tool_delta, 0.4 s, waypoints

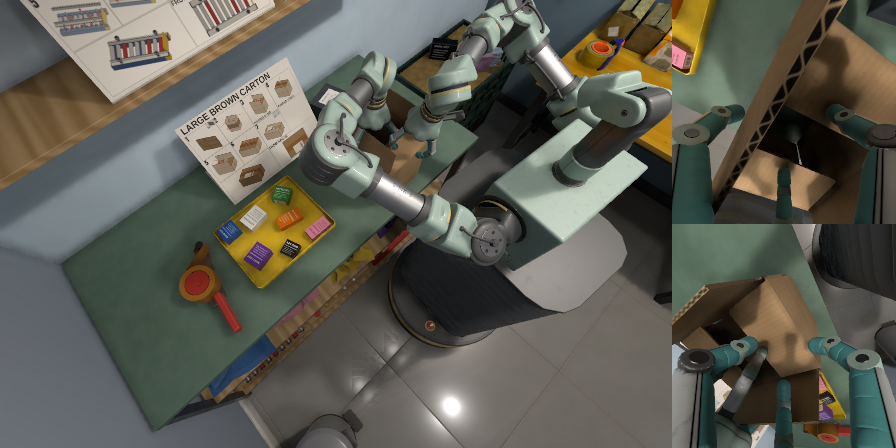R 168 715 554, -17 97 18, -31 12 -94, 64, tips 0 -42 146, 34 20 147, -34 19 147. L 68 764 613, 0 100 1, -24 -1 97, 103, tips 0 61 146, 50 -28 147, -52 -30 146. Base. Camera 1782, -4 91 40, 100 5 0

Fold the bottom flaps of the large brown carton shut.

R503414465479512535482t500512498i487493498m513493497 L500499503501500500499t500497500i501497500m500500500 B500500500
